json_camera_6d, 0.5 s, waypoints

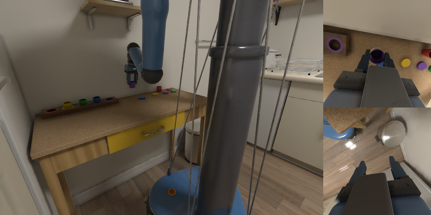R 410 -158 1122, -2 90 44, -30 -43 85, 70. L -203 -175 1043, -15 81 57, 82 -22 53, 41. Base. Camera 1078, -2 -93 -36
{"right": {"position": [0.410, -0.158, 1.122], "rotation": [-0.952, 0.121, -0.280, -0.305, -0.426, 0.852], "gripper": 0.070}, "left": {"position": [-0.203, -0.175, 1.043], "rotation": [-0.559, -0.546, 0.625, 0.815, -0.223, 0.534], "gripper": 0.041}, "base": [0.000, 0.000, 0.000]}

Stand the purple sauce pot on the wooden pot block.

{"right": {"position": [0.410, -0.158, 1.122], "rotation": [-0.952, 0.122, -0.280, -0.305, -0.426, 0.852], "gripper": 0.070}, "left": {"position": [-0.318, -0.133, 0.960], "rotation": [-0.559, -0.546, 0.624, 0.814, -0.220, 0.537], "gripper": 0.039}, "base": [0.000, 0.000, 0.000]}
